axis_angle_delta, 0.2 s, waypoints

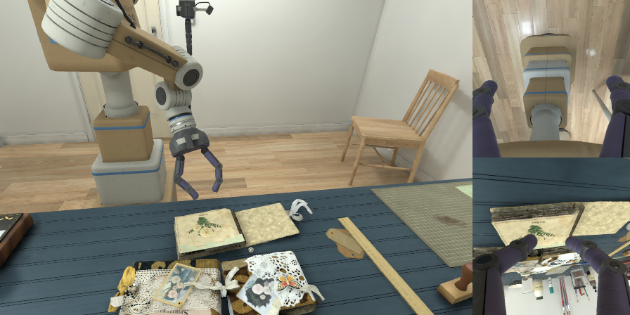R 299 -546 80, 26 -51 -82, 97 17 20, 33, tips 0 -25 146, 0 25 146. L 282 -36 329, 0 0 -100, 0 -100 0, 126, tips 0 75 146, 0 -74 147. Camera 284 -1035 447, 16 85 -50, 99 -16 3

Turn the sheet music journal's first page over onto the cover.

right position: -3.6 -1.2 -0.2; rotation: 0.58 -0.31 -0.76 6.6; gripper: 3.3; thumb: 0.0 0.0 0.0; index: 0.0 0.0 0.0
left position: 0.0 0.0 0.0; rotation: -0.44 -0.90 0.09 0.1
